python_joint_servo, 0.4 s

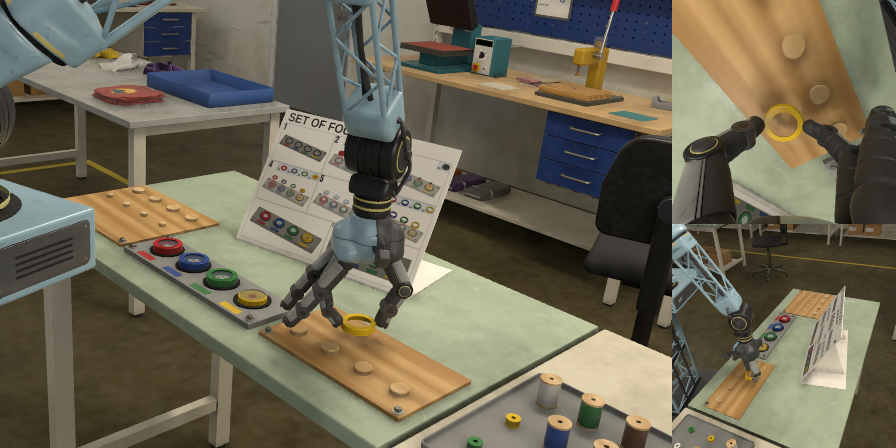R joints 54 46 27 115 -42 30 -123, 560 -307 45, 0 0 -100, -61 79 0, 52, tips 0 -39 176, 30 115 165, 0 36 178, -30 114 166. Torso joints 606. Camera -482 -787 615, 83 43 -34, 49 -87 9
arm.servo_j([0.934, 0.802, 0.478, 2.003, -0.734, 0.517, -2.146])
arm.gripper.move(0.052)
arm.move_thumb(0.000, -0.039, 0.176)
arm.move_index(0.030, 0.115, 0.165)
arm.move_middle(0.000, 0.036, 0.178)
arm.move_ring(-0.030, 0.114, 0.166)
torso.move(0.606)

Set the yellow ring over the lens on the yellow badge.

arm.servo_j([0.827, 0.739, 0.457, 2.112, -0.739, 0.457, -2.015])
arm.gripper.move(0.037)
arm.move_thumb(0.000, -0.036, 0.176)
arm.move_index(0.030, 0.119, 0.161)
arm.move_middle(0.000, 0.032, 0.177)
